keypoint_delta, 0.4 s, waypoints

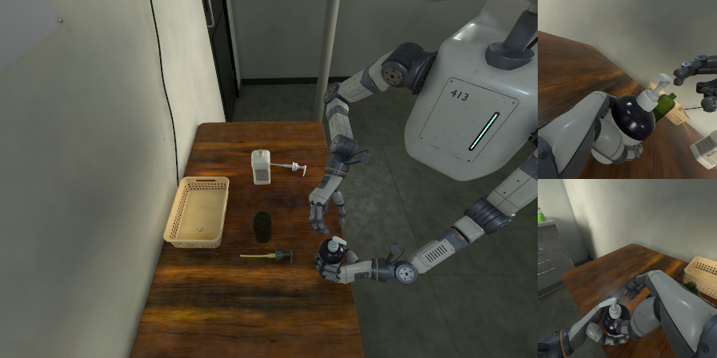R 154 658 381, 24 77 -59, -88 -7 -46, 45, tips 15 17 124, 24 76 126, 6 77 125, -10 40 66, -21 39 60. L 148 784 359, -63 27 73, 76 4 64, 54, tips 16 -11 124, 21 -79 125, 4 -79 125, -13 -81 121, -27 -82 109. Camera 1592, -3 76 64, 100 3 0

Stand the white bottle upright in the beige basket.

R498532527497467455497475479t500500500i500500500r500500500l499500499 L500501500490500491512502510t500472496i499513499m500507498r501506499l500503500
